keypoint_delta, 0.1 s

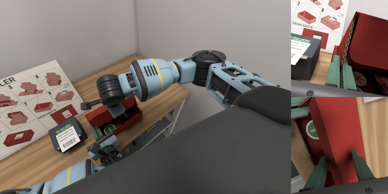R -147 461 294, -23 93 29, -56 -37 75, 45. L -225 519 228, -60 9 79, 79 -1 61, 3. Base. Head -25 52. Camera 614, 0 79 62, 100 0 0

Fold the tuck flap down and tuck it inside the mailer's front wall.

R501503500493496509499496501 L501501498504498505497498500 B500500500 E500500
